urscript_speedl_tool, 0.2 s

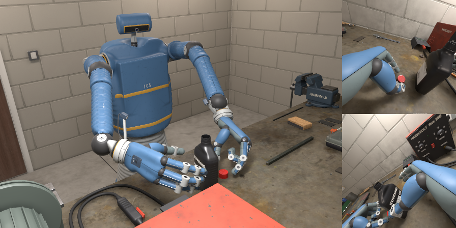R 35 551 877, 87 34 35, 38 0 -93, 142, tips 26 -9 198, 37 159 200, 7 159 200, -22 160 194. L 191 657 999, -40 72 -57, -82 -1 57, 33, tips 26 -34 198, 27 -116 199, 11 -70 120, -18 -65 106. Camera 1594, -2 38 92, 100 5 0

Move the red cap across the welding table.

speedl(in_tool([0.000, -0.002, -0.002, 0.00, 0.00, 0.00]), a=5) # right
rq_move(19) # right
set_thumb([0.000, 0.000, 0.000]) # right
set_index([0.000, 0.000, 0.000]) # right
set_middle([0.000, 0.000, 0.000]) # right
set_ring([0.000, 0.000, 0.000]) # right
speedl(in_tool([-0.002, 0.003, 0.040, 0.00, -0.02, -0.01]), a=5) # left
rq_move(201) # left
set_thumb([0.000, 0.000, 0.000]) # left
set_index([0.000, 0.000, 0.000]) # left
set_middle([0.000, 0.000, 0.000]) # left
set_ring([0.000, 0.000, 0.000]) # left
